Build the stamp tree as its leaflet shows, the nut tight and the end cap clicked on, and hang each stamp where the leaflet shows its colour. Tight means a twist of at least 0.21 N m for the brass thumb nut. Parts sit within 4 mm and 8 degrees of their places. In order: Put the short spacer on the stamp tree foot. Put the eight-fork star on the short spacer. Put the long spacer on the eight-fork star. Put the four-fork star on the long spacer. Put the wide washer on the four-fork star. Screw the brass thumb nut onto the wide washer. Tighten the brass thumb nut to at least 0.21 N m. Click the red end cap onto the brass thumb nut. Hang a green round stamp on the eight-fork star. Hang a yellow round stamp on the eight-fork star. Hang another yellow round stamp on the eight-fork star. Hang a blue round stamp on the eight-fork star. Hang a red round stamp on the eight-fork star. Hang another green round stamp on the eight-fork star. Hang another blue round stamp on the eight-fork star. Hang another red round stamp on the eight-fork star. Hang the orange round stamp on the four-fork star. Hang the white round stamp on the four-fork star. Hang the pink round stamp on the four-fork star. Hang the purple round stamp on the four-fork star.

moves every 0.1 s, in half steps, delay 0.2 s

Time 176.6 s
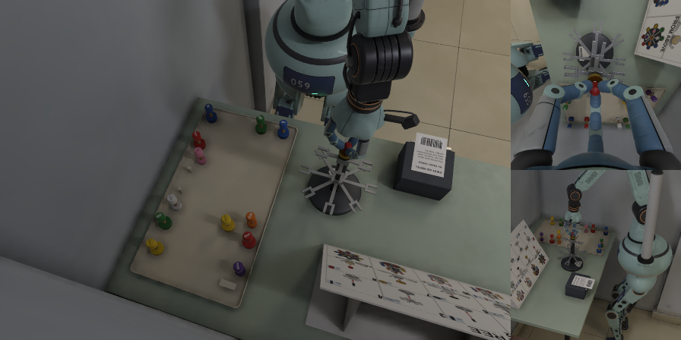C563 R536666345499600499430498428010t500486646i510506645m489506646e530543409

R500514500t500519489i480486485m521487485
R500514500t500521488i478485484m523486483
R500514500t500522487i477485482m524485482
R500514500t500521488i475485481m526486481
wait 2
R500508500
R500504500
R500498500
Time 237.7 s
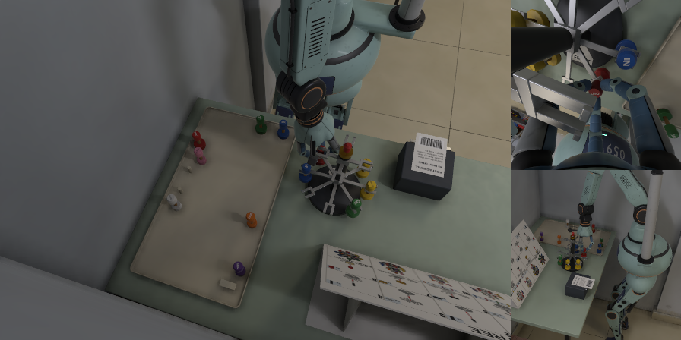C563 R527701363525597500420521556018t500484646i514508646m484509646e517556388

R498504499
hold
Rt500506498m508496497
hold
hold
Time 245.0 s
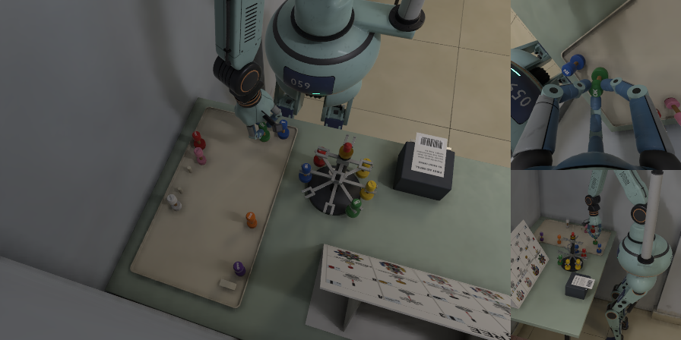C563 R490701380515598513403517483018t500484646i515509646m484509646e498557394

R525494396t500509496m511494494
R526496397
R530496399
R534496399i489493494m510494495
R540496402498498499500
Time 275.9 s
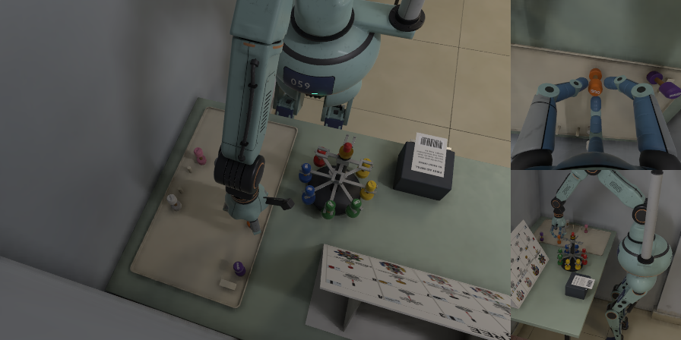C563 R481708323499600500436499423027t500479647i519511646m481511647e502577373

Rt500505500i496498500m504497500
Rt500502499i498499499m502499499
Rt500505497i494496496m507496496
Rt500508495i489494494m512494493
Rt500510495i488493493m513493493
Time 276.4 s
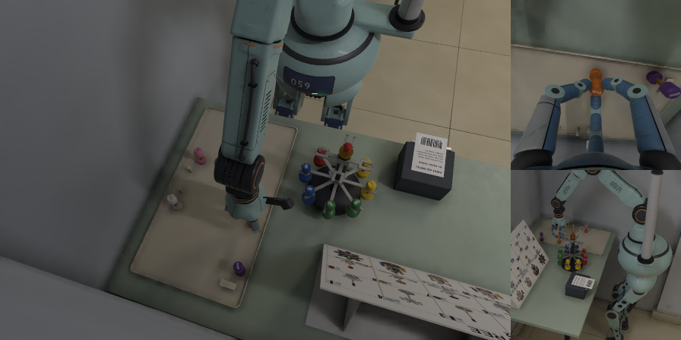C563 R482708323499600500436499423019t500483647i516509647m484509647e502577373

Rt500509496i488494494m512493494
Rm511493494
hold
hold
R500484500
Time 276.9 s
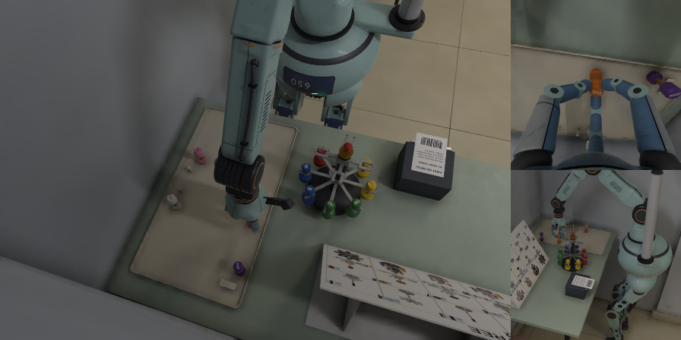C563 R481708323499600500436499423017t500484646i515509646m485508646e502577373

R505466503
R524450522
R545444541
R562440553
R568444557
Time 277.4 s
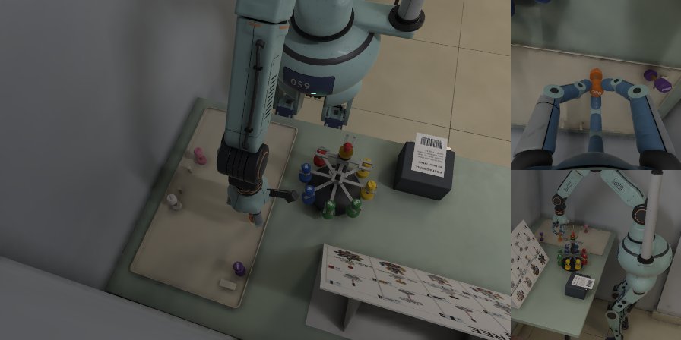C563 R485700326499600499436499423017t500484646i515509646m485508646e504571376

R567442559501502498500
R566442558
R567440556
R565440555
R561438555503500499500
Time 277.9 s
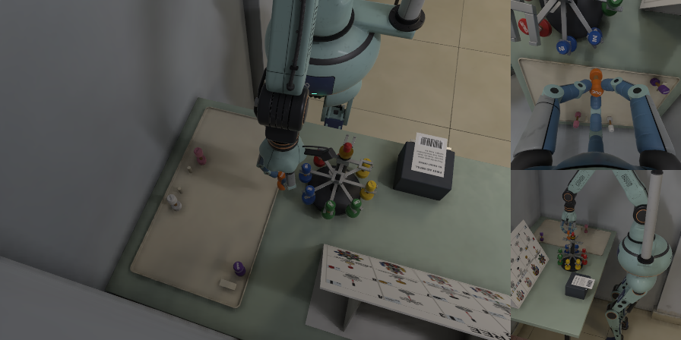C563 R503684341499600499435499424017t500484646i515509646m485508646e516554392

R555444549
R543474530
R529504510
R513512498
hold
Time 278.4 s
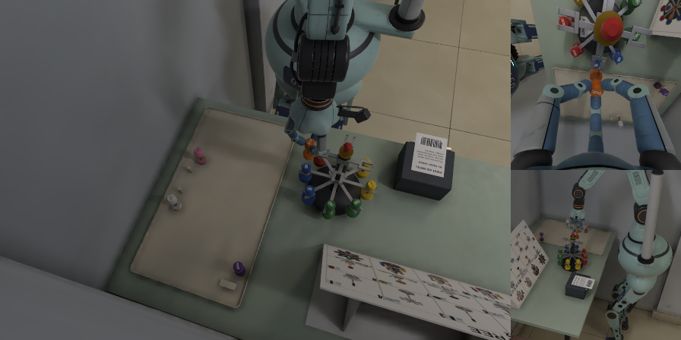C563 R518672352499600499435499424017t500484646i515509646m485508646e524543409

R500500500
hold
hold
hold
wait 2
R513502498
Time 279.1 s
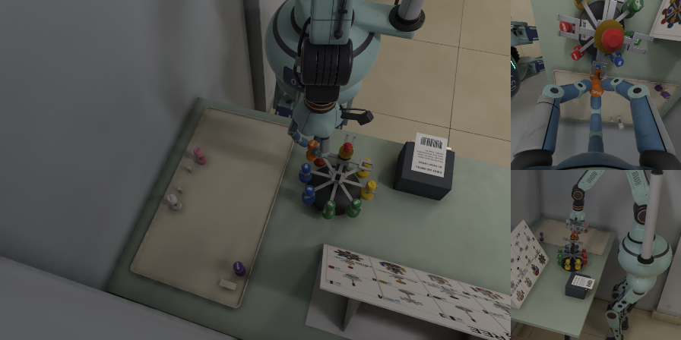C563 R519673352500600500435500424017t500484646i515509646m485508646e524544408

R525504494
R526504492i489493494m512494494
R521502492
R515502495
R509502496
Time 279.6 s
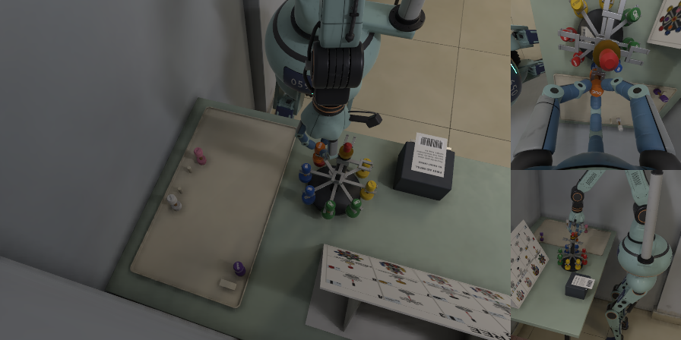C563 R524674350500600500435500424017t500484646i515508646m486509646e526544406

R505502496
R500504496
R499506497
hold
hold
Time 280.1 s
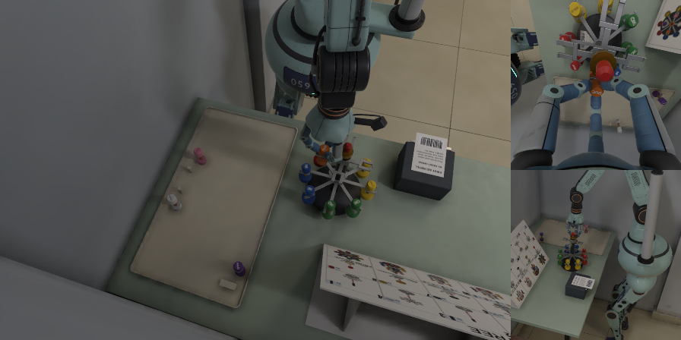C563 R525675349500600500435500424017t500484646i516508646m486509646e526545405

hold
Rt500505498i494497497m506497497
Rt500501500i499500500m501500500
Rt500498500i502501500m498501500
Rt500496500i504502500m497502500
hold
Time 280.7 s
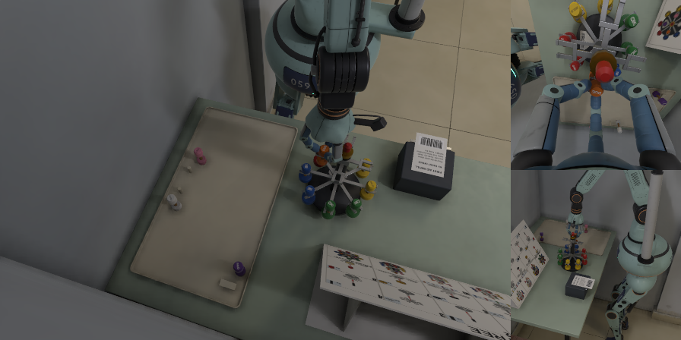C563 R525675349500600500435500424018t500484646i516508646m485509646e526545405

R500502500i501501500
Rt500498500m499501500
Rm499501500
Ri500501500m499501500
Rt500499500m499500500
hold
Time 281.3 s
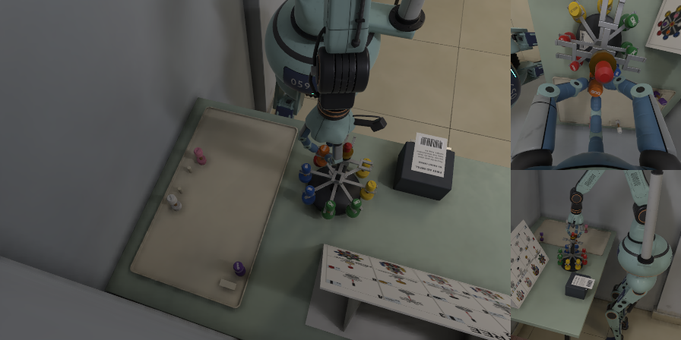C563 R525675349500600500435500424027t500478647i519511646m482511646e526545404

hold
R497484501
R492468502t500498500i502501500m498501500
R473460510500504500500
R451464515500510500500t500498500
R428490504500516500500
R410520486500518500500
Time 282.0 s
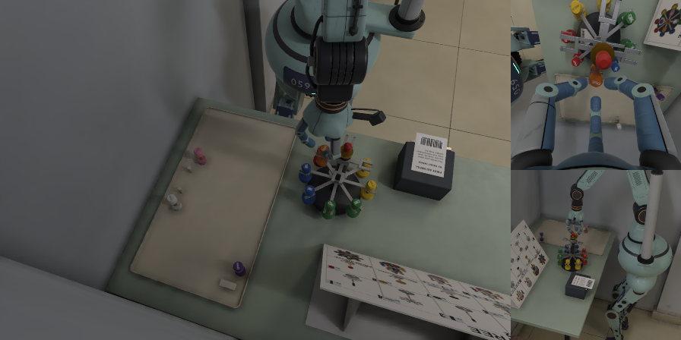C563 R523670350500600500435500424030t500476647i520512646m480511646e526543409

R406536474502518501500
R405538471502520501500
R405538471499520502500
R407536472499518502500
R404536473499518502500
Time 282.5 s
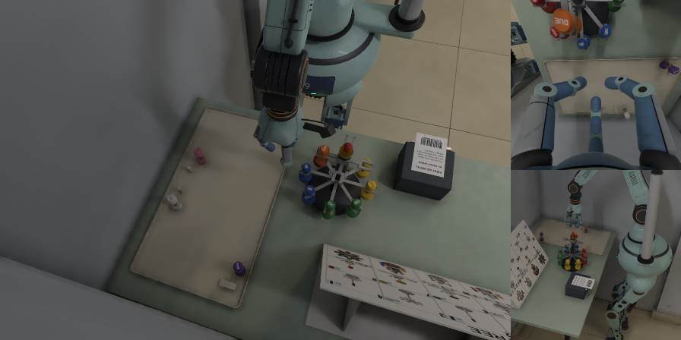C563 R499674347501600500423501436032t500475647i521512646m479512646e517547403

R403536475499518502500
R402534477501518503500
R401534478501520503500
R403532479499520502500
R402530481499518502500
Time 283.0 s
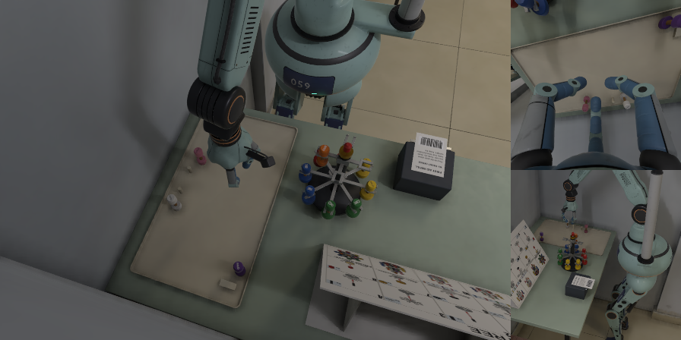C563 R473683341501600500413501451032t500475647i521512646m479512646e502557392

R399532482499518502500
R399532482499518502500
R401530483499518502500
R411528484499516502500
R441530490499512502500
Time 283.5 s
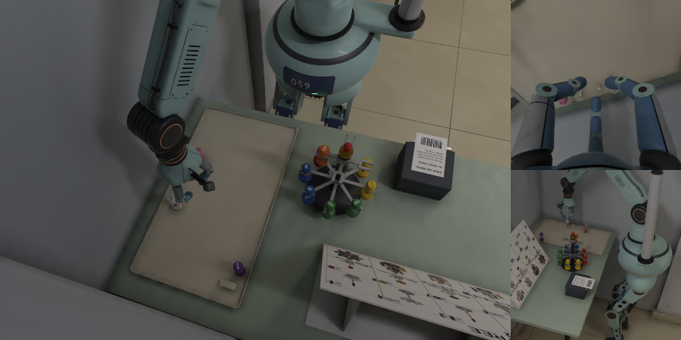C563 R445692336501600500406501467032t500475647i521512646m479512646e486571386

R471530494
R490518497
R498506499
hold
hold
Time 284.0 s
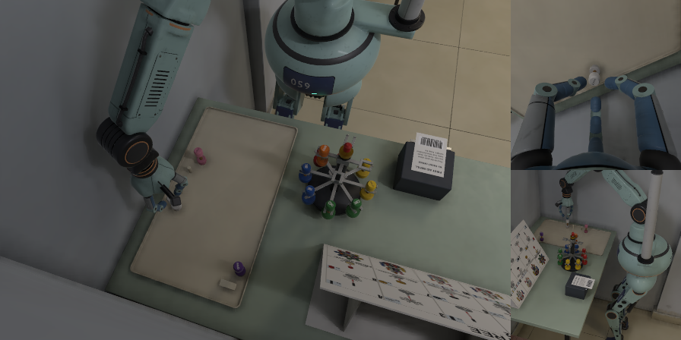C563 R431699334501600500403501475032t500475647i521512646m479512646e478582384

hold
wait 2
R499512506500502500500
R498524511499502502500
R499534509
R501536503
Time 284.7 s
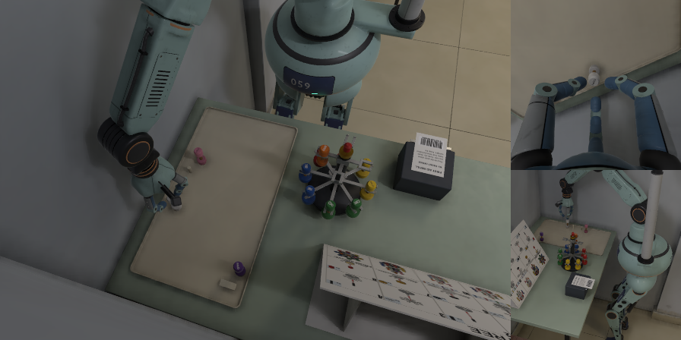C563 R431700335500600500403500476032t500475647i521512646m479512646e478582384

R500530500
R500520500
hold
hold
R500500500
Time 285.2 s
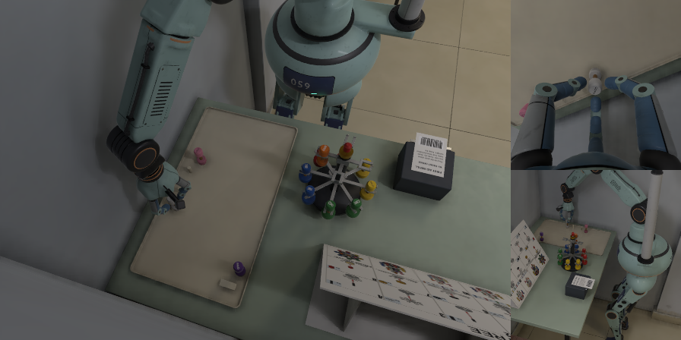C563 R431708336499600500403499476032t500475647i521512646m479512646e476586382

Rt500505500i497498500m504498500
hold
Rt500505500m504498500
Rt500505500i497498500m504498500
Rt500505500i497498500m504498500
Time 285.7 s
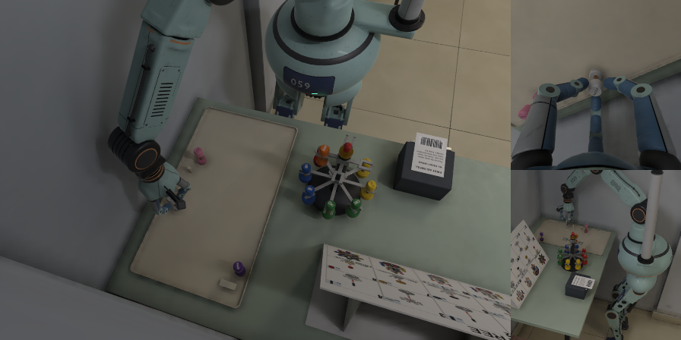C563 R431708336499600500403499476025t500480647i518511646m482510646e476586382

Rt500505500i497498500m504498500
Rt500501500i499500500m501499500
Rt500504498i495497498m505496497
Rt500508496i491494495m510494494
Rt500510495i488493494m512492493
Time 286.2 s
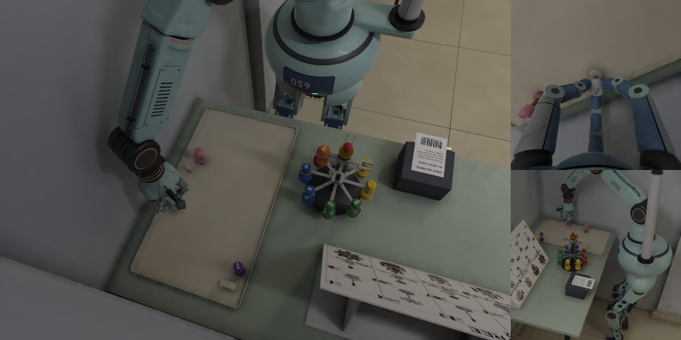C563 R431708336499600500403499476020t500483647i517510647m485509647e476586382

hold
Rm511493494
hold
hold
R500484500
R507468500
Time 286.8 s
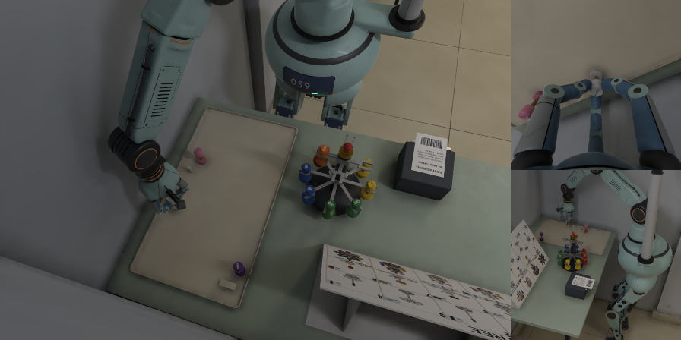C563 R431708336499600500403499476017t500484646i516509646m486509646e476586382

R537460496
R570458493500498500500
R593462493
R599468494501498498500
R602470493501496498500
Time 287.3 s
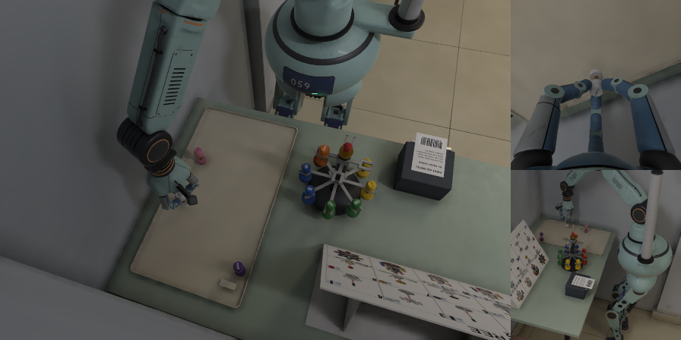C563 R441699335499600499403499475017t500484646i516509646m486509646e482578383

R600470492
R600470492501498498500
R600470492501496498500
R600468492
R599466494501498498500
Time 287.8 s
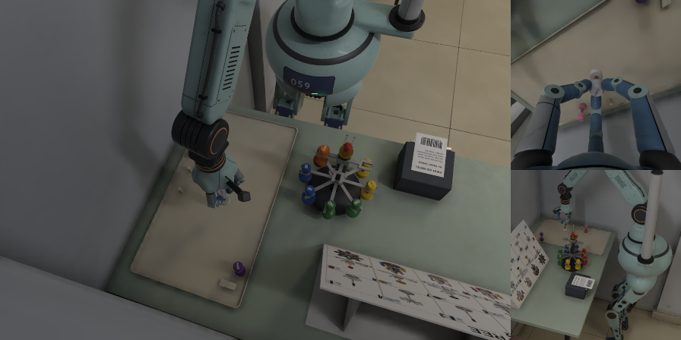C563 R469691332499600499404499473017t500484646i516509646m486509646e497566384

R601466495501498498500
R599466494501496498500
R600464492
R597464493501498498500
R596464492501498498500
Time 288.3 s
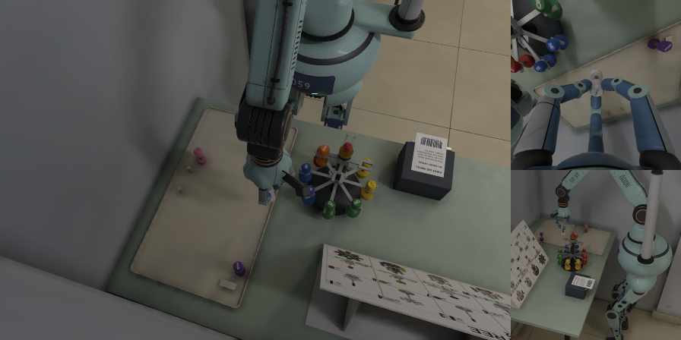C563 R497682330499600500405499470017t500484646i516509646m486509646e513557388

R598464491501496498500
R596466492
R586472493
R560492501500498500500
R530512508
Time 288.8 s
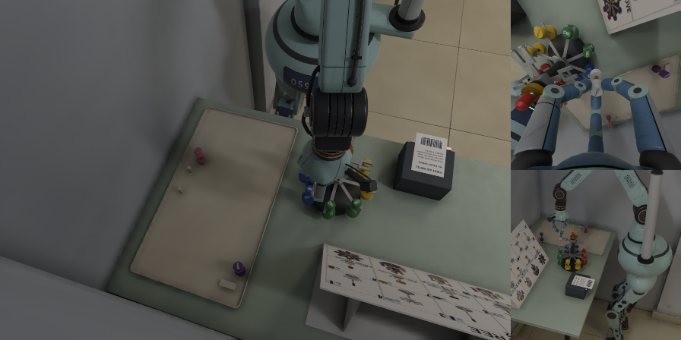C563 R523672327499600500405500468017t500484646i516509646m486509646e525552392

R509514508
R501506503499500497500
hold
hold
hold
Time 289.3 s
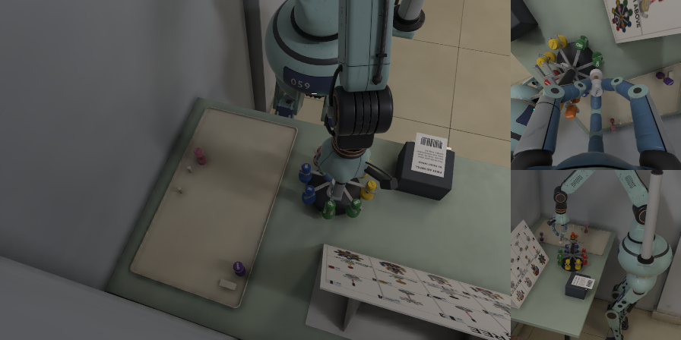C563 R529673328500600500406500467017t500484646i516509646m486509646e528552393

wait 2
R505502515
R510506527
R511504528
R508502521
R505502515
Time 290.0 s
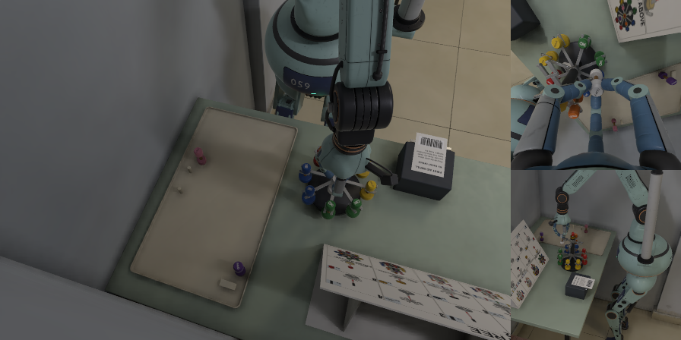C563 R530674331500600500406500467017t500484646i516509646m486509646e529551394

R504502509
R504502505
R504504500
R503506499
hold
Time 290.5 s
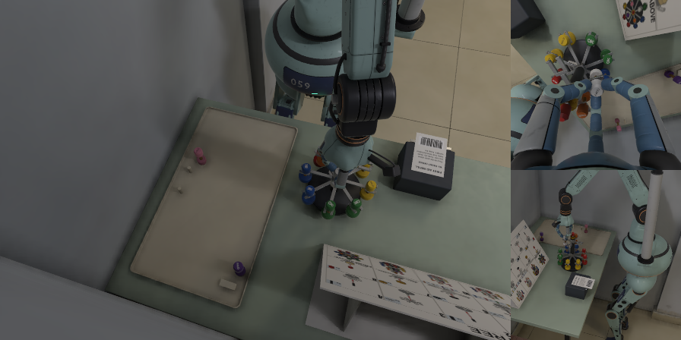C563 R532674335500600500406500467017t500484646i516509646m486509646e529550396

R500502500
hold
hold
Rt500507497i491495496m508495496
Rt500502499i497498499m503498499
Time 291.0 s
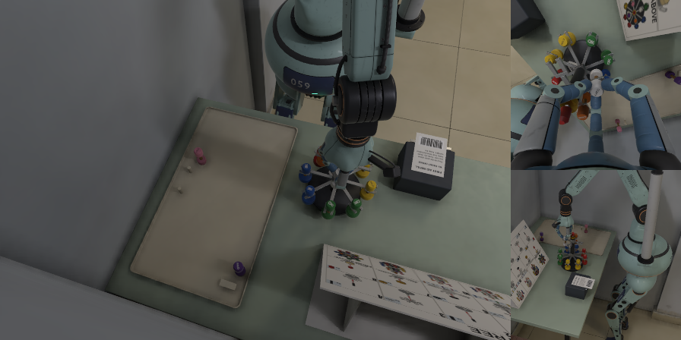C563 R532675335500600500406500467017t500485646i515509646m486509646e529550395

Rt500499500i501501500m499500500
Rt500497500i503502500m498501500
Rt500496500i504502500m497502500
hold
Ri500499500
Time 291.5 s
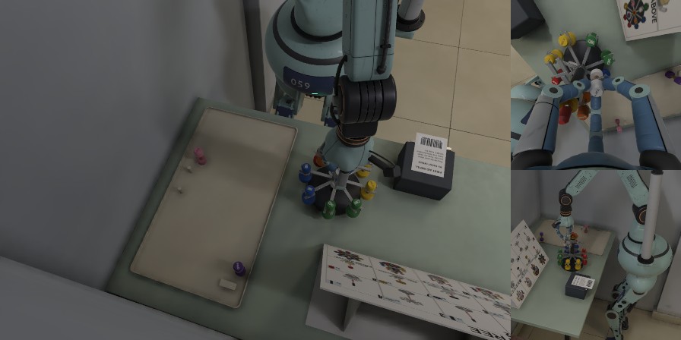C563 R532675335500600500406500467022t500482647i517510646m484510646e529550396

Rt500498500i499500500
Rt500498500i499500500m499500500
Ri501501500
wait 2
R499484497
R495468497t500498500i502501500m498501500
R473454495500502500500
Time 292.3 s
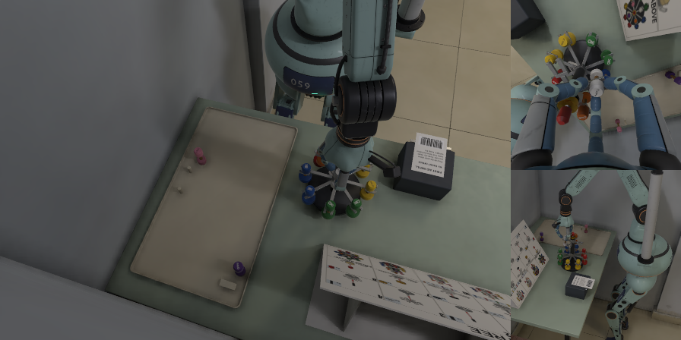C563 R532675335500600500406500467028t500478647i519512646m481511647e529550395

R446452496500506500500t500498500m498501500
R423478508502508501500
R411508524502508501500
R409528536500510500500
R411536544500510500500
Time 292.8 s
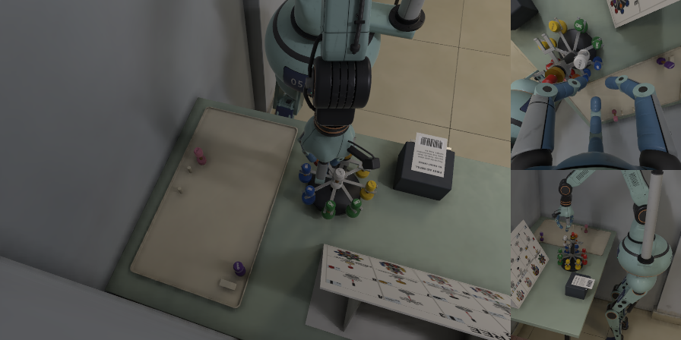C563 R519666335500600500404500471033t500476647i521512646m479512647e526547401

R411538547500508500500
R413538544501508503500
R413538541501508503500
R411538540502510501500
R411536540500510500500
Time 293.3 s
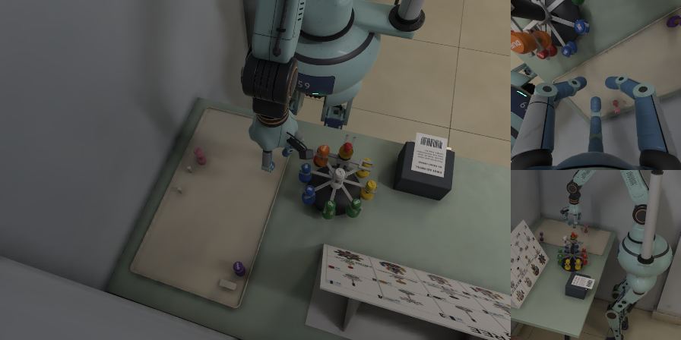C563 R495676347500600500402500479033t500475647i521512646m479512647e516548402

R411536540499508502500
R411536540501508503500
R412534538501508503500
R410536537499510502500
R407538538499510502500
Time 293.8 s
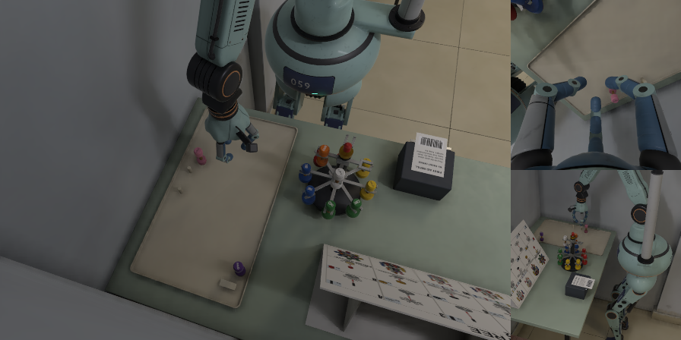C563 R471686359501600500401501487033t500475647i521512646m479512647e503552400

R413536537502508501500
R419534533502508501500
R447532522
R474530512
R493518503
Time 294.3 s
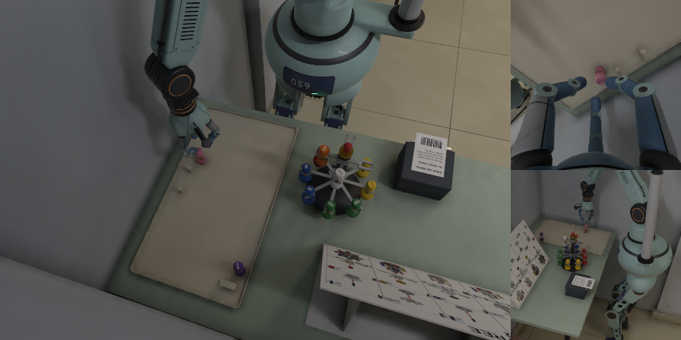C563 R447696369501600500400501496033t500475647i521512646m479512647e486560400

hold
R500500500
hold
hold
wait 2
R498512499499502502500
